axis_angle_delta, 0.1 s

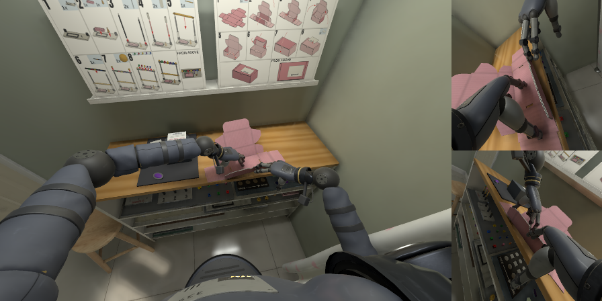R 429 -241 851, 23 21 -95, 69 65 31, 96, tips 15 -12 123, 24 106 124, 5 109 125, -10 40 66, -22 39 60. L 523 -99 834, 5 -2 -100, -27 96 -3, 96, tips 15 13 122, 23 -104 125, 7 -107 125, -10 -40 66, -21 -39 60. Base. Head -9 49. Camera 126 -12 1422, 65 -10 -75, -15 -99 0

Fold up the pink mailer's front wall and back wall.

right position: -2.8 -0.2 -1.6; rotation: 0.74 -0.63 0.25 7.9; thumb: 0.0 0.0 -0.1; index: 0.0 0.0 0.0; middle: 0.0 0.0 0.0; ring: 0.0 0.0 0.0; little: 0.0 0.0 0.0
left position: -0.2 0.1 -1.0; rotation: -0.98 -0.02 -0.18 0.8; gripper: 8.8; thumb: 0.2 -0.5 0.1; index: 0.0 -0.1 0.0; middle: 0.0 0.2 0.1; little: 0.0 0.0 0.0
base: 0.0 0.0 0.0
head: 0.1 -0.1
